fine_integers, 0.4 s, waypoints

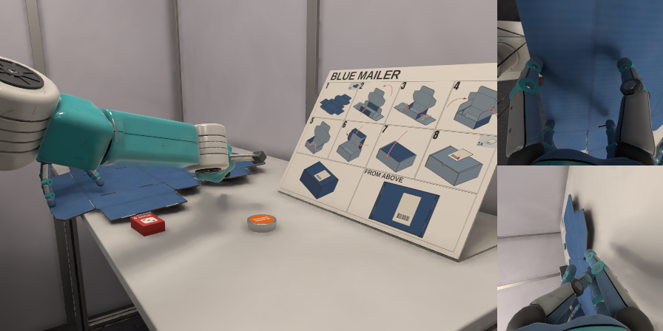R 607 -199 70, 48 81 -33, -73 15 -67, 0, tips 0 19 114, 18 0 131, 0 24 131, -18 0 131. L 348 7 19, 29 0 -96, 68 71 20, 126, tips 0 73 123, 73 0 123, 0 -72 123, -73 0 123. Base. Camera 247 -930 244, 50 84 -21, 85 -52 -2
60697,-19943,7037,-15164,11663,1689,0,0,1929,11404,1825,0,13091,0,2409,13122,-1824,0,13091,34832,737,1857,10969,26448,1596,12610,0,7276,12312,7328,0,12286,0,-7241,12303,-7279,0,12309,0,0,0

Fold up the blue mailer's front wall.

60713,-19940,7049,-15167,11669,1692,0,0,2292,11033,1748,0,13083,0,2211,13084,-1749,0,13083,34496,780,1238,10315,24854,2427,12610,0,7273,12311,7281,0,12308,0,-7258,12297,-7280,0,12308,-5,0,-1
